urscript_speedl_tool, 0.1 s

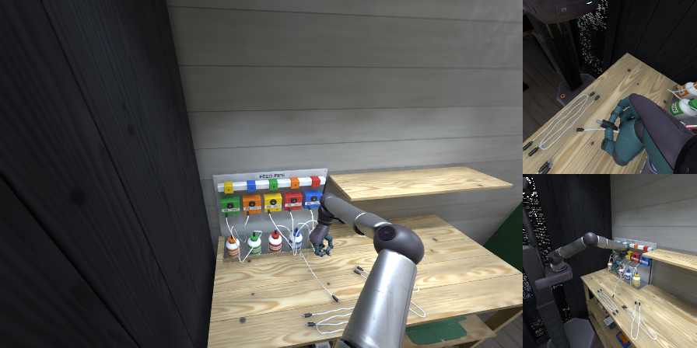R 292 686 521, 41 89 -22, -86 30 -41, 1, tips 18 35 106, 19 57 107, 7 45 63, -10 43 56, -22 42 51. Base. Camera 925, 0 47 88, 100 0 0

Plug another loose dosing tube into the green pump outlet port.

speedl(in_tool([0.027, -0.007, -0.086, -0.14, 0.32, 0.63]), a=5)
rq_move(255)
set_thumb([0.000, 0.000, 0.000])
set_index([0.000, 0.000, 0.000])
set_middle([0.000, 0.000, 0.000])
set_ring([0.000, 0.000, 0.000])
set_little([0.000, 0.000, 0.000])
set_base([0.000, 0.000, 0.00])
